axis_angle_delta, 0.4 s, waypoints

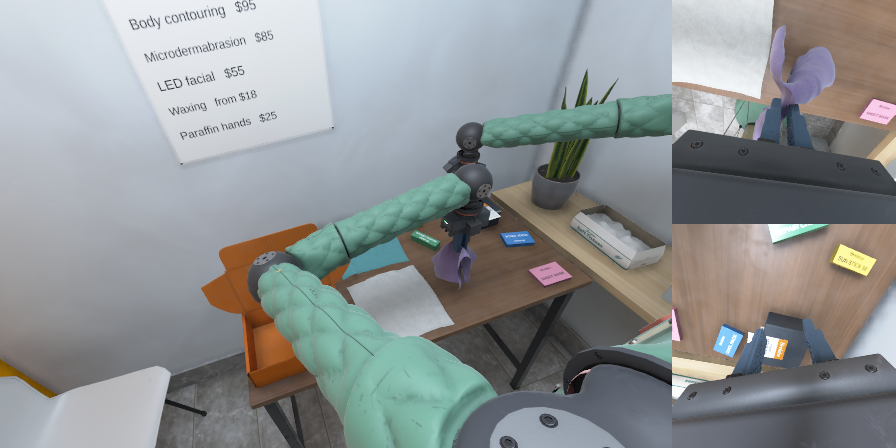R 815 -332 182, 0 0 -100, 93 37 0, 48. L 585 -136 210, 0 1 -100, -8 -100 -1, 10. Base. Camera 100 354 856, 74 -22 -64, -38 -92 -12

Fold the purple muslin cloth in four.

right position: 0.0 0.0 0.0
left position: 0.1 -6.7 -3.0; rotation: -0.99 -0.14 0.01 1.2; gripper: 0.5
base: 0.0 0.0 0.0
